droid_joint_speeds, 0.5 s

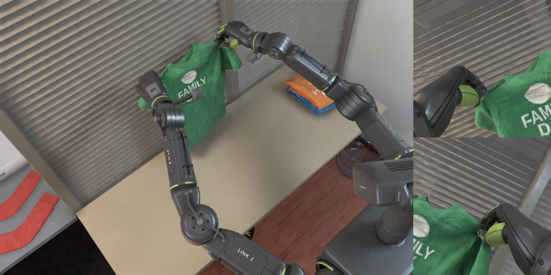R joints 94 18 -52 49 48 -40 26, 788 -130 456, 66 31 -68, 71 2 70, 0, tips 16 47 121, 22 57 126, 3 55 124, -13 51 121, -27 52 109. L joints 107 22 -87 50 64 -28 43, 789 133 456, 67 -30 -68, -71 0 -70, 0, tips 18 -50 121, 19 -59 126, 4 -52 124, -13 -50 122, -28 -52 109. Torso joints 478. Base. Camera -46 475 1290, 53 -31 -79, -62 -77 -12

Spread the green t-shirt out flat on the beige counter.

[-0.09, -0.04, -0.02, -0.06, -0.12, 0.11, 0.04, 1.00, 0.000, 0.000, 0.000, 0.000, 0.000, 0.000, 0.000, 0.000, 0.000, 0.000, 0.000, 0.000, 0.000, 0.000, 0.000, -0.10, -0.05, -0.01, -0.08, -0.15, 0.09, 0.08, 1.00, 0.000, 0.000, 0.000, 0.000, 0.000, 0.000, 0.000, 0.000, 0.000, 0.000, 0.000, 0.000, 0.000, 0.000, 0.000, 0.000, 0.000, 0.000, 0.000]
